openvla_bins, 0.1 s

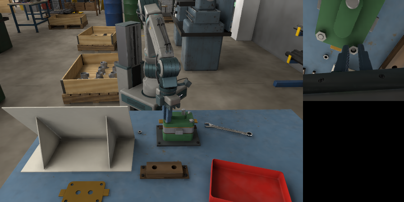R 65 70 884, 1 86 51, 47 45 -76, 16. Base. Camera 635, -1 -86 -51

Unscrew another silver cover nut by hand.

128 128 128 128 126 127 0 128 128 128
